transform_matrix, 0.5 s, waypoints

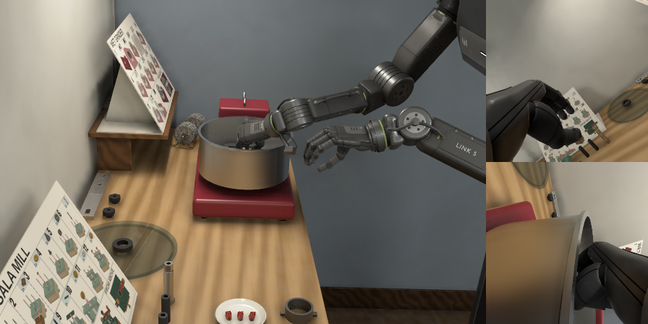R 620 -159 162, 10 -62 -78, 100 5 8, 10, tips 15 23 104, 14 54 106, 5 38 52, -9 36 47, -18 35 43. L 501 230 302, 57 0 -82, -82 0 -57, 22, tips 12 -22 104, 18 -57 106, 3 -57 106, -11 -58 102, -23 -59 92. Base. Camera 700 1356 795, -4 -91 -40, -100 3 5
right matrix: 0.013 0.995 0.097 0.620 0.782 0.051 -0.621 -0.159 -0.623 0.084 -0.778 0.162; gripper: 0.010; thumb: 0.015 0.023 0.104; index: 0.014 0.054 0.106; middle: 0.005 0.038 0.052; ring: -0.009 0.036 0.047; little: -0.018 0.035 0.043
left matrix: 0.000 -0.818 0.575 0.501 -1.000 0.001 0.002 0.230 -0.003 -0.575 -0.818 0.302; gripper: 0.022; thumb: 0.012 -0.022 0.104; index: 0.018 -0.057 0.106; middle: 0.003 -0.057 0.106; ring: -0.011 -0.058 0.102; little: -0.023 -0.059 0.092
base: 0.000 0.000 0.000

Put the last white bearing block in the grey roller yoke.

right matrix: 0.039 0.987 0.158 0.619 0.760 0.073 -0.645 -0.160 -0.648 0.145 -0.747 0.158; gripper: 0.000; thumb: 0.016 0.038 0.100; index: 0.015 0.039 0.101; ring: -0.008 0.035 0.047
left matrix: 0.000 -0.818 0.575 0.501 -1.000 0.002 0.003 0.230 -0.004 -0.575 -0.818 0.302; index: 0.018 -0.056 0.106
